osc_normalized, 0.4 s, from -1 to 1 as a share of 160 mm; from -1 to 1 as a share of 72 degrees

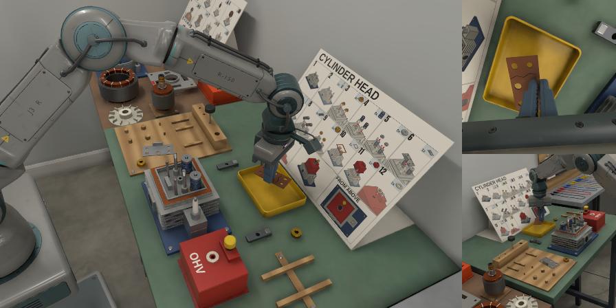R 633 -192 868, 0 0 -100, -95 -32 0, 3. Base. Camera 188 -606 1454, 46 59 -66, 81 -58 5

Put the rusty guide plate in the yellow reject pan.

[0.006, -0.005, -0.075, -0.001, 0.001, 0.005, 1.00, 0.000, 0.000, 0.000]
